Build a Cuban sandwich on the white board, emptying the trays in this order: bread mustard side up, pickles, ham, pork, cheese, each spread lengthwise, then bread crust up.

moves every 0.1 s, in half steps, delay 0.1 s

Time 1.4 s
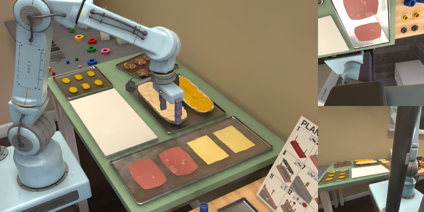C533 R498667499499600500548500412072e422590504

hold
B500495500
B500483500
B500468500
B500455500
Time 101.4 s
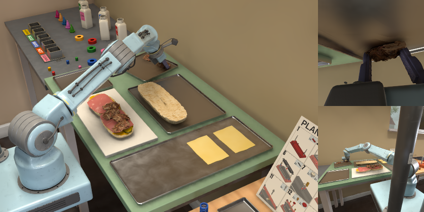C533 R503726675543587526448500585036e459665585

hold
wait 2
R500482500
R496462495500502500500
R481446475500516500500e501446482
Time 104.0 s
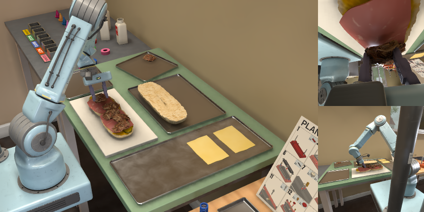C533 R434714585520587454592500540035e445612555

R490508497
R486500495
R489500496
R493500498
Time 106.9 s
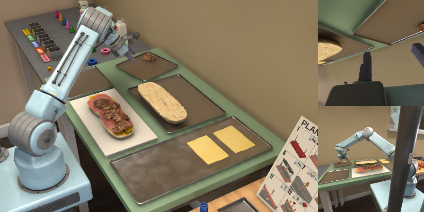C533 R471708662559580511481500598069e444636581

R559520611504442495500e530576530
R560526608504442495500
R555534602504446495500
R544540577505458496500
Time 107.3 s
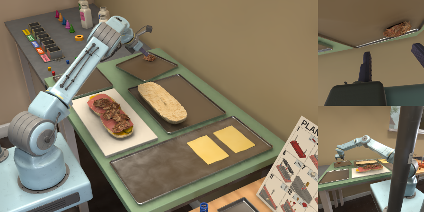C533 R483713685552578535444500583069e449654588

R526540551503474498500
R514524525502486499500
hold
R501500502
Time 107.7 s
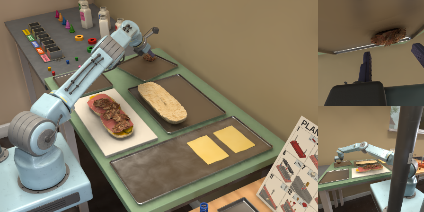C533 R487719692548577542434500575069e450664591

hold
hold
R505516506
R510530513
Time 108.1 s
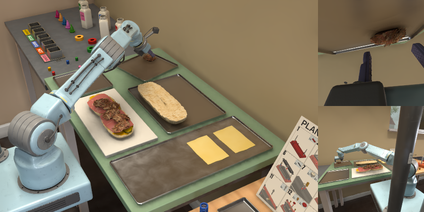C533 R487719692548577542434500575069e449665592

R508538511
R504528505
R501516502
hold
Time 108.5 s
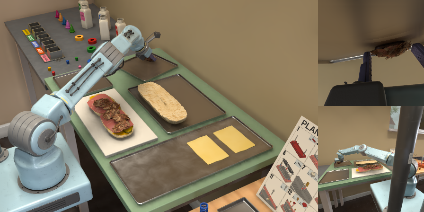C533 R488726694548577542434500575069e448671594

hold
R502500499500500500466
hold
hold
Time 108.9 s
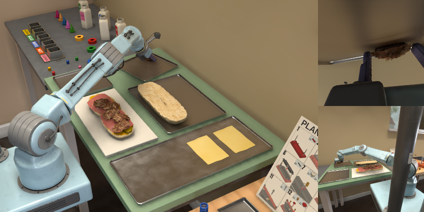C533 R488726694548577542434500575062e448671594

hold
hold
hold
hold
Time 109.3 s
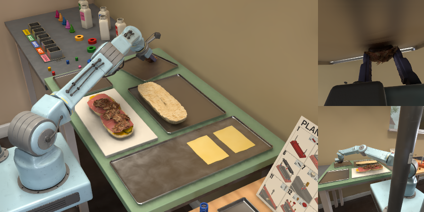C533 R488726694548577542434500575036e448671594

hold
R499482498
R495462494500504500500
R482446473500516500500
R467444450500532500500e496416475
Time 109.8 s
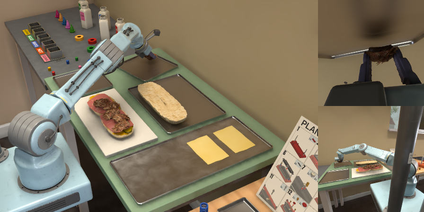C533 R487719692550577540438500578036e448664592

R452450421500548500500e491402469
R442462401500558500500
R436472393500562500500
R431478389498562501500
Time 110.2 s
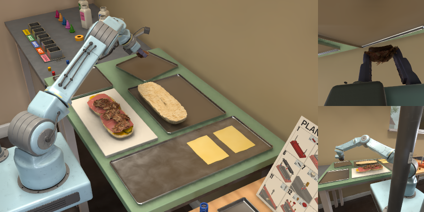C533 R475710672562576518472499596036e444643586

R431484387498564501500
R431488387498564501500e468448481
R431492387498564501500e475458481
R432496388498564501500e480462480
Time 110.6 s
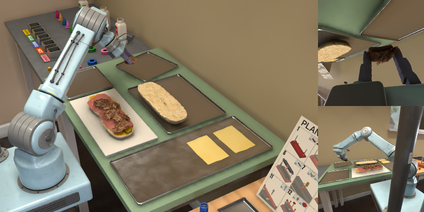C533 R461707648563577489518499598036e437631581

R431496389498564501500e484466479
R429498388498564501500e490468477
R431502387498564501500e499472476
R431506387498564501500
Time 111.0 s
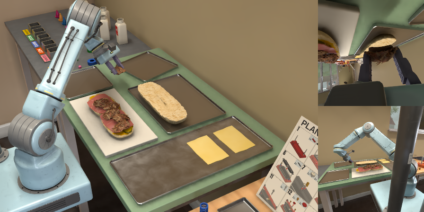C533 R447707623552577462560499580036e436623575

R431510389497564502500
R433514393497560502500
R446520413498540501500
R460526438500522500500e519498485
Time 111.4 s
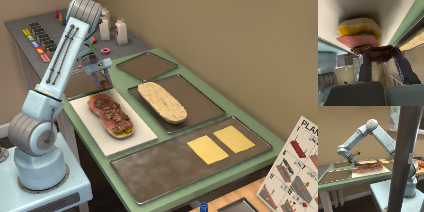C533 R435710601533577445586499551036e438619569

R476532465
R492532489500502503527
R493520498
R489506496
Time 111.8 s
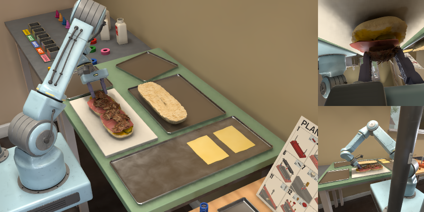C533 R431715596530577443588500547049e441621570

R488500494
R488500494
hold
R497500500
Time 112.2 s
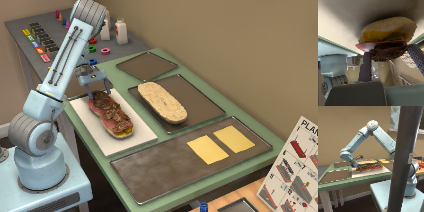C533 R429715595530577444588500547063e440621570

hold
hold
R502482499
R508464491500500500477
R535462470507502502500
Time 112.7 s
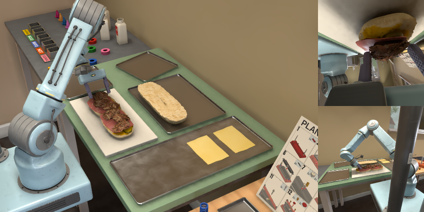C533 R430712595530577444588500547060e439618568

R567472446512502506500
R593482427516500508500e534452396
R601490418519500508500e534454386
R604496415520500510500e525460385
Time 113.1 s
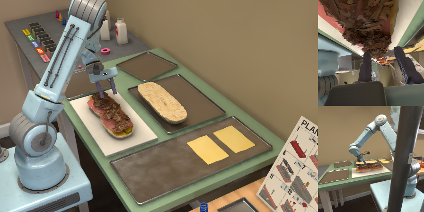C533 R448707581525584453588500547040e446608547

R606498414520500510500e518466388
R604502415520500510500e513474395
R607504413522502509500e512482397
R607506413522502509500
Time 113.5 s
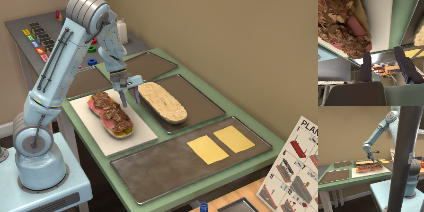C533 R471708562518592466589500546040e449602524

R606506414520500510500
R606510414520500510500
R607512413522500509500
R606514414522500509500e540532407
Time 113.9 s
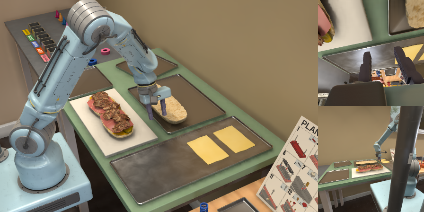C533 R494710544510598481589499546040e455604505

R604518415522502509500e546544405
R602524417520502510500e546554409
R599528419519500508500e548562415
R579534435515500506500
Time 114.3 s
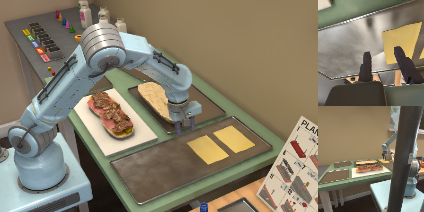C533 R516715526503600496589499545040e465615485

R552536456511500504500
R525522481
R509508496
R500500500
